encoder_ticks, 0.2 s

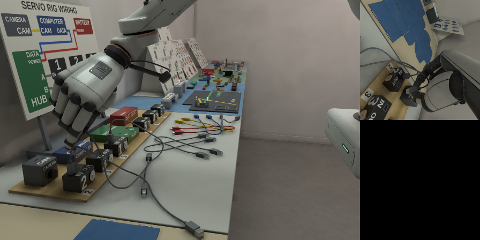R joints -6 40 89 -101 -44 44, 774 202 110, 52 1 -85, -1 100 0, 0, tips 24 54 176, 31 85 178, 8 53 98, -14 52 85, -30 52 80. Torso joints 584. Base. Camera 396 795 344, 21 -94 -28, -98 -22 1
1978,2501,3060,900,1553,2552,0,24,54,176,31,85,178,8,53,98,-14,52,85,-30,52,80,584,0,0,2048

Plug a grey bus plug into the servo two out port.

1971,2519,3043,892,1559,2564,0,26,67,172,30,73,174,8,53,98,-14,51,86,-29,52,79,584,0,0,2048
